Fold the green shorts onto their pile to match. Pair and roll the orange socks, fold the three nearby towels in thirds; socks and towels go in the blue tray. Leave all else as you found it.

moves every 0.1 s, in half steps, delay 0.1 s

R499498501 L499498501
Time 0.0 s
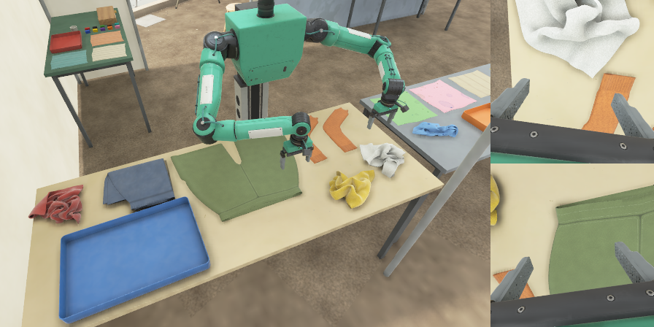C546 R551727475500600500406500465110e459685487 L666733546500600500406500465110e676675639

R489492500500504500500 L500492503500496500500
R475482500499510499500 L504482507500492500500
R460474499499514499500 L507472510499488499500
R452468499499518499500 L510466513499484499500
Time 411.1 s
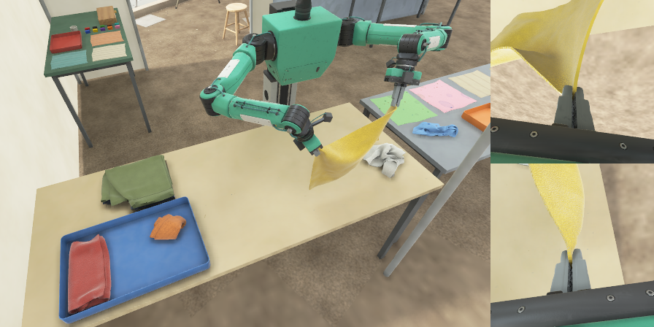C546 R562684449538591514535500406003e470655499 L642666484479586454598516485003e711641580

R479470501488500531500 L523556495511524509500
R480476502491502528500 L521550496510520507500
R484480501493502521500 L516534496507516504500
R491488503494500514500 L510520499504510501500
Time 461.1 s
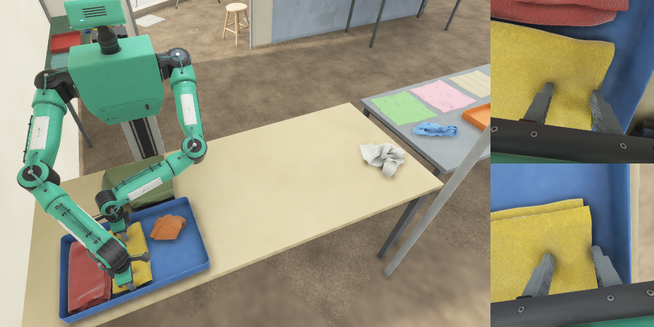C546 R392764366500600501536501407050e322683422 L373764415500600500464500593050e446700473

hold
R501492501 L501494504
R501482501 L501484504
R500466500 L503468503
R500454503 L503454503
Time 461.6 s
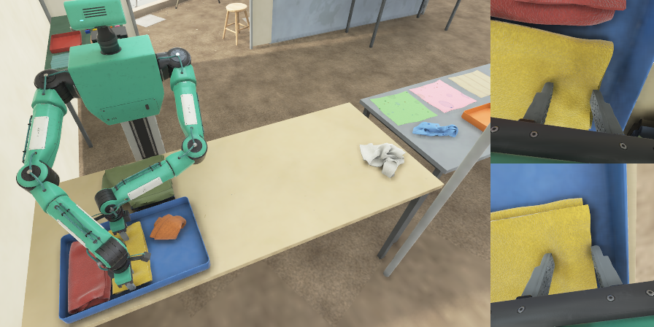C546 R392762366500600501536501407050e321681421 L373762415500600500464500593050e447698472

R499446504499500501500e495470491 L503446506
R499444504 L507444507
R491436505497500506500 L520438512500500497500
R481432510496500513500 L532432519501500496500
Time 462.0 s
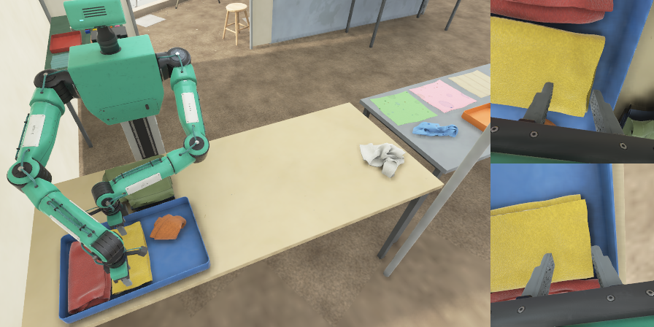C546 R392751366499600500536500407050e317674419 L374751416500600500464500593050e450694471

R469426514494500517500 L542426526503502494500
R464422515491500520500e482450490 L550424532504502493500e547462499
R462424515493502521500 L552426534504502493500
R464430515493502521500 L549434531503502494500
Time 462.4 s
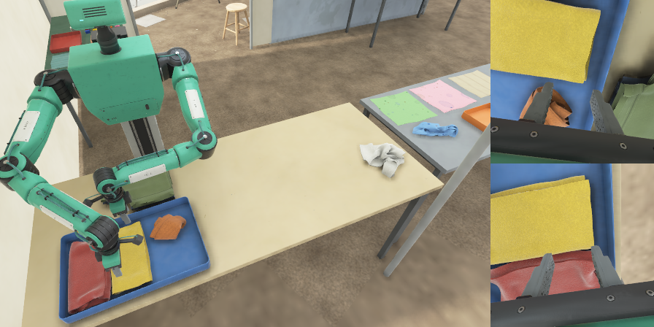C546 R384733369485599494535500406050e311664417 L385733422505600502465500594050e460686471

R472450511494502517500 L539452523503500494500e537460501
R481468510497500511500 L527468516501500496500e527454496
R490482507 L514482509e514472497
L503494506e504490499
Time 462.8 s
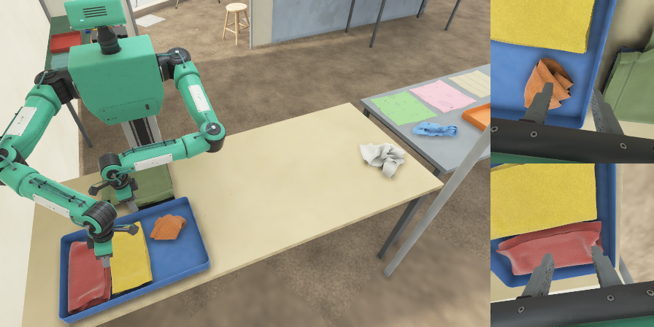C546 R380726371476597491535500406050e309659416 L391726425508600503465500594050e467679471

hold
hold
R504498504500502500500 L510500504500502500500
R505498509 L523498506500504500500
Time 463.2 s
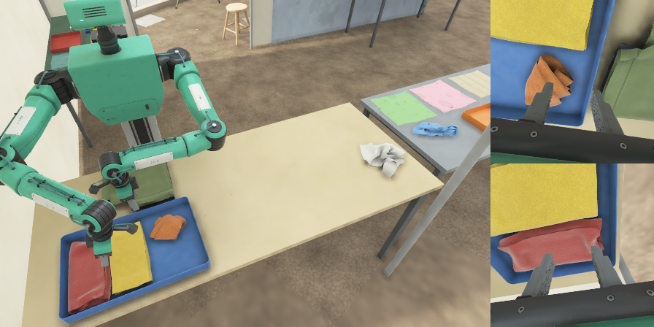C546 R380725371476597491535500406050e310659416 L391726425508600503466500594050e468678471

R510498513500502497500 L539498506500508503500
R514498517501502496500 L552498508499512504500
R518498524501504496500 L566500511499516504500
R522498529502506493500 L579498513499520504500
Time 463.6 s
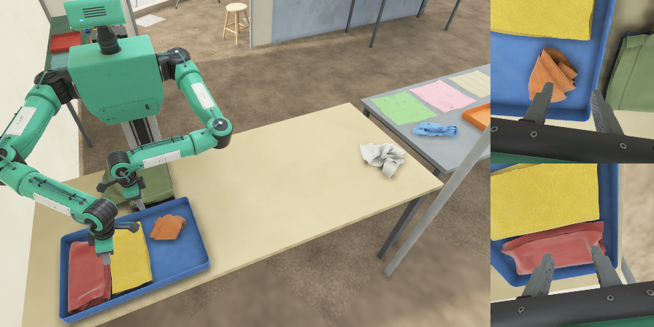C546 R382725374478597493532500405050e310660416 L403726427506600502474500597050e477678476

R525498532502506493500 L589498512499522504500
R525500532502506493500 L593498513499524504500
R528500534503506492500e511504500 L596500513500526506500
R529498536503506492500 L596500513501526504500
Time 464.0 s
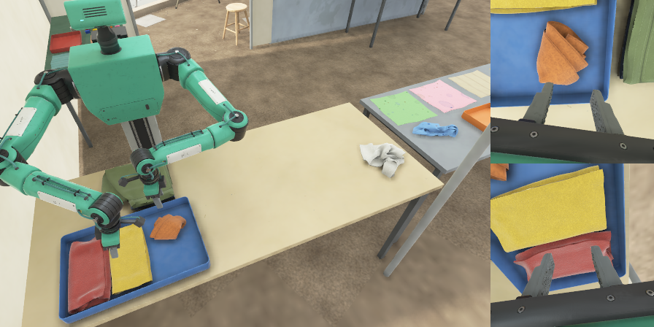C546 R388726380483598495528500404050e310661416 L423726429502600500492500600050e493677488

R532496539502506493500 L595498512500526503500
R530498540502508493500 L590496510500524503500e548486553
R530498540502508493500 L582498507500524503500e540482545
R530500537503508494500 L572498506499524501500
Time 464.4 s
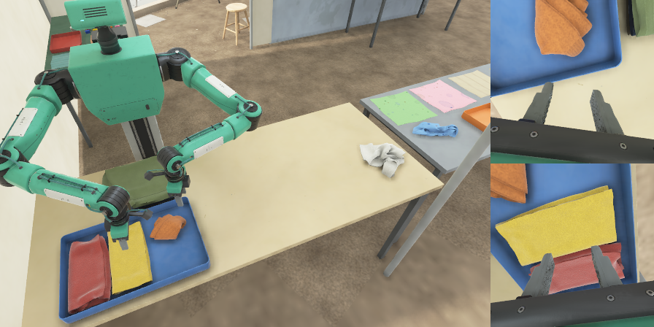C546 R395725388488599497523500403050e312662417 L443726430500600500511500599050e504674500

R533502540501506496500 L565500504500524500500
R539502546501508496500 L562502501500524500500
R546504556500510494500 L562506501500526500500
R551508562500510494500e539512506 L562508501500528500500
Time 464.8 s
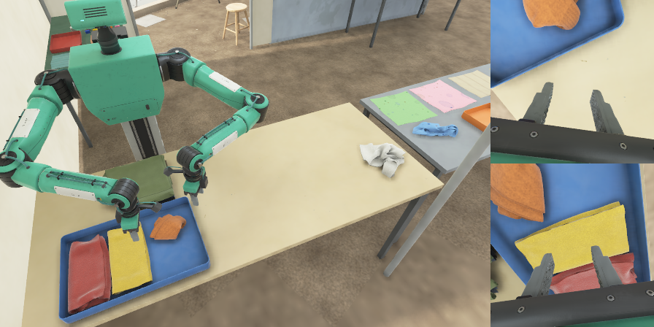C546 R403726396491600499517500402050e317664417 L455726430500600500527500596050e510672507

R559510570501510496500e548512509 L564510500499530499500
R564512572501510496492e555512511 L562512498499530499494
R565514573500510494500 L561516497500530500500
R565516576500512494500 L559516495500530500500
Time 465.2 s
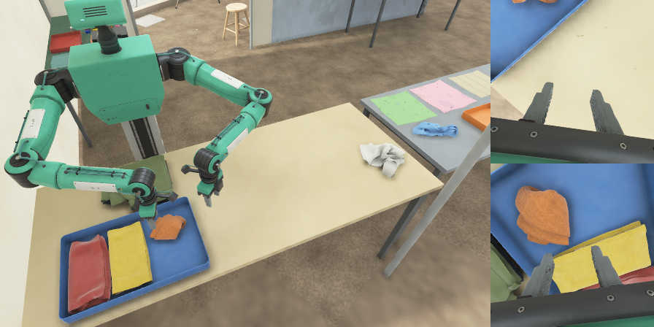C546 R417729411494600499510500400042e328667419 L469729429500600500548500588044e513671512

R564516575501512496500 L555514497499528499500
R561514572501510496500 L551514498499528499494
R557512565500510494500 L545512498500526500500
R551514559499510496500e552512522 L540512498500522500500
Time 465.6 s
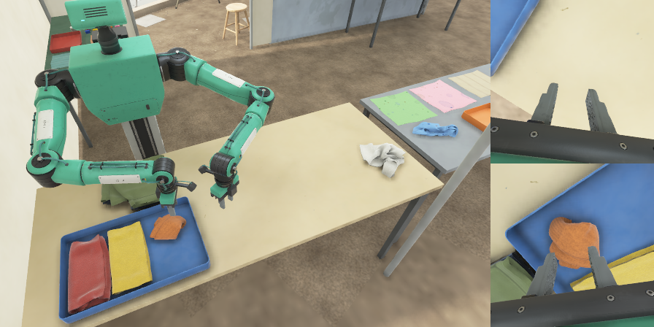C546 R431733426497600500502500400042e340671423 L482733428500600500566500575038e515672515

R543512550500508497500e548506521 L534510498499518499500
R536508543500506497500 L528508498499516499500
R523504530500504497500 L517504497500512500500
R514502520 L508502500500506500500
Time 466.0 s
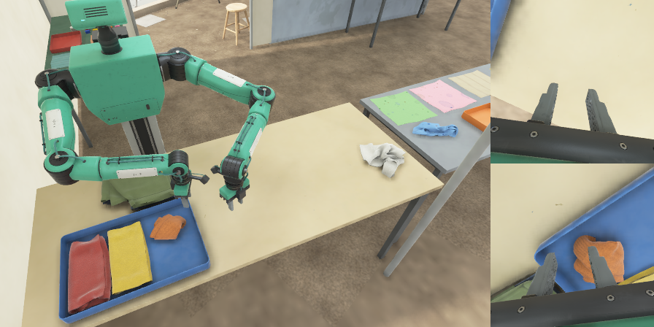C546 R441735436499600500496500400042e349673427 L489736427500600500575500566038e515672516

R505500509
L499498501
hold
R496498501
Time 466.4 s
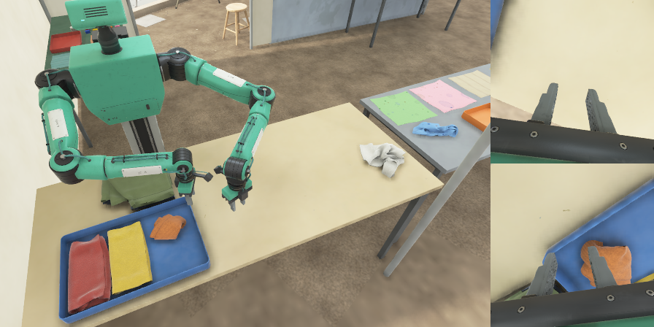C546 R442736438500600500496500400042e350673427 L490736427500600500576500565038e515672517

hold
hold
R496498501 L497496500
R494498500 L494496500
hold
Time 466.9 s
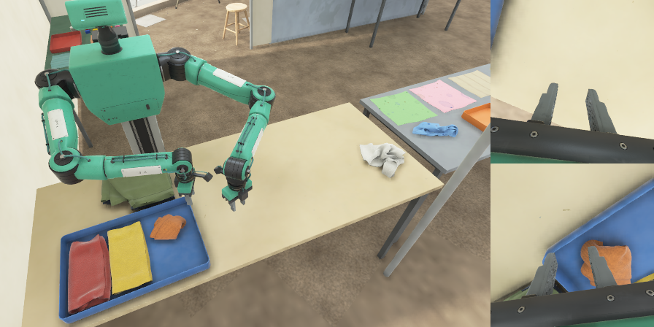C546 R442736438500600500496500400042e349673427 L490736427500600500576500565038e515672517

R496498501
hold
hold
B500501500
L497498500 B500504500
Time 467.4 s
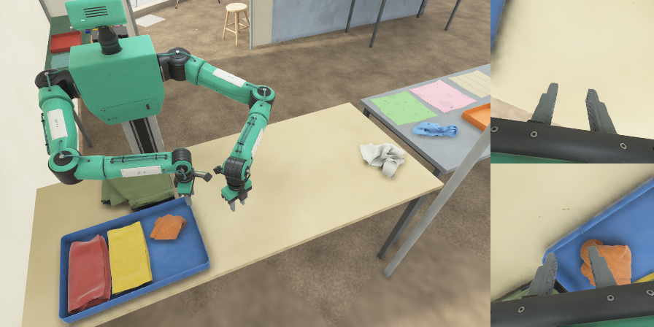C546 R442736438500600500496500400042e349673427 L490736427500600500576500565038e515672516

B499509500
B498514500
B498519500
B498524500
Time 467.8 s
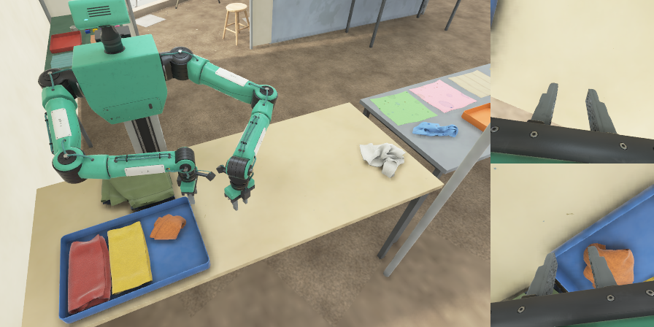C546 R447736440500600500496500400042e354673430 L495736429500600500576500565038e520672519

B497529500
B496533500
B496537500
B496542500
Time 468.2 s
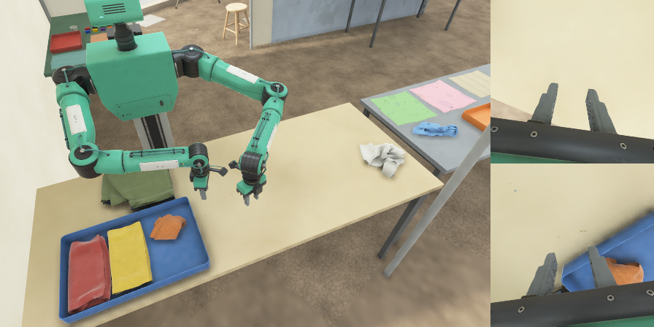C546 R459736446500600500496500400042e367673436 L507736435500600500576500565038e533672525

B495546499
B494550500
B494553500
B494557500
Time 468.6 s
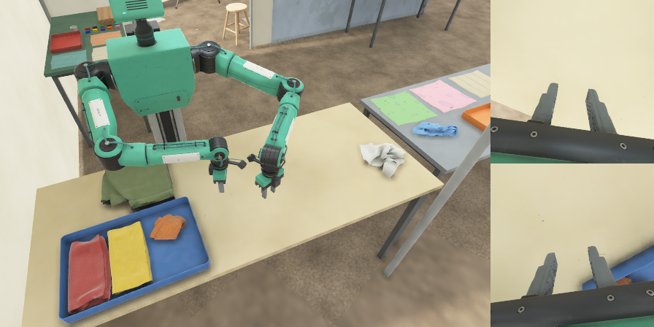C546 R479736456500600500496500400042e386673445 L527736445500600500576500565038e552672534

B494559500
L499498501 B494562500
B493564500
B493567499
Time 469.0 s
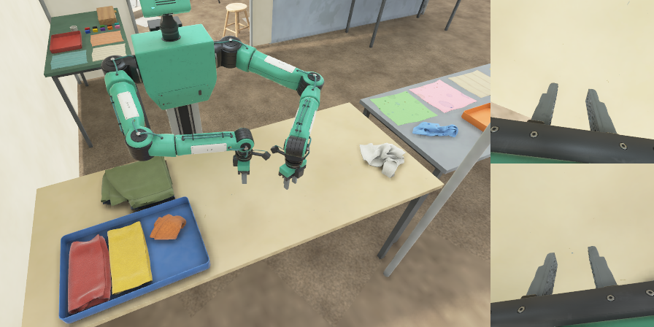C546 R503736467500600500495500400042e411673457 L551736456500600500576500565038e576672546

B493569500
B492570500
B492572500
B492572499
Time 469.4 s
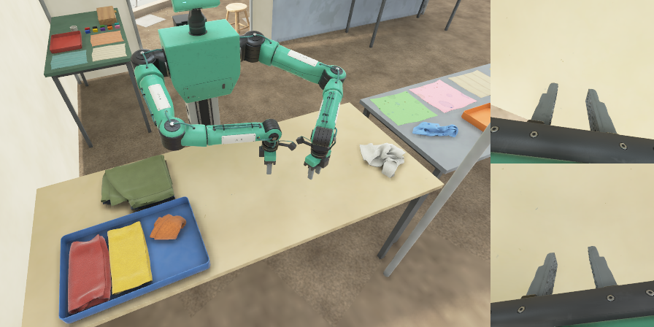C546 R534736482500600500495500400042e438673470 L582736471500600500576500565038e604672559

B492572500
B492573500
B493572500
B492572500
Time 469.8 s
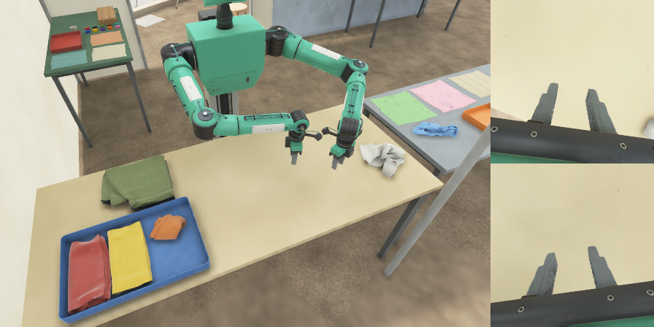C546 R559736494500600500495500400042e467673484 L607736483500600500576500565038e633672573

B492571500
R496498501 B493570500
B493569500
B493565500
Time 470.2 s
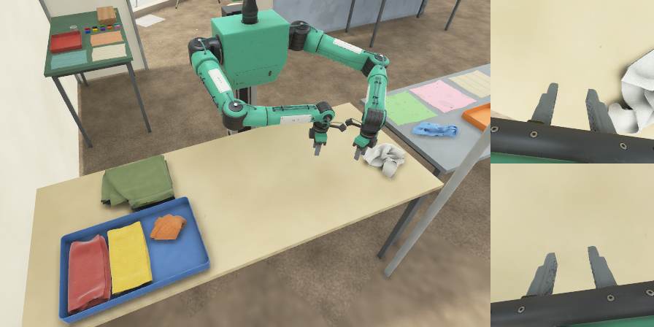C546 R587736508500600500495500400042e494673497 L635736497500600500576500565038e660672586

B493565499
B493562499
B494559500
B494556500
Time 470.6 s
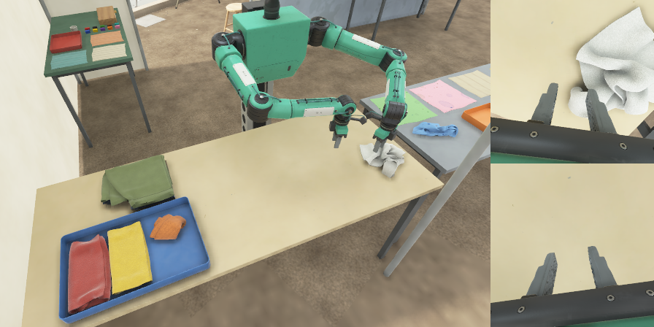C546 R611736519500600500495500400042e518673509 L659736508500600500576500564038e685672598

B494553500
B495548500
B496544500
B496540500
